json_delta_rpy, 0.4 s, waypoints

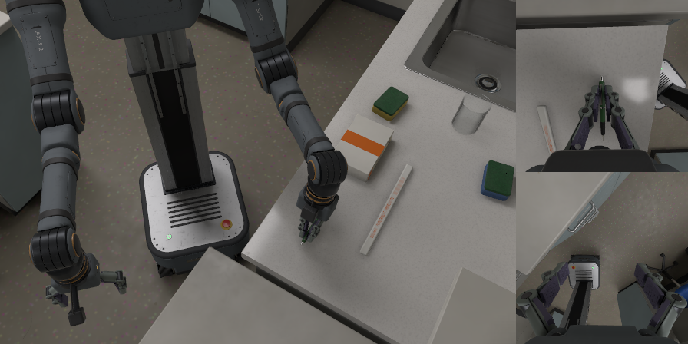R 642 -217 105, 0 0 -100, 0 -100 0, 106. L 578 267 43, 11 -13 -99, -71 -70 1, 8. Camera 1051 37 1079, -54 12 -83, 23 97 0

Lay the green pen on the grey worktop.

{"right": {"position": {"x": -0.3, "y": 0.1, "z": -0.1}, "rotation": {"roll": 0.1, "pitch": 0.0, "yaw": 0.0}}, "left": {"position": {"x": 4.5, "y": -0.8, "z": -21.1}, "rotation": {"roll": 0.1, "pitch": -0.5, "yaw": 0.4}, "grip": 0.00}}
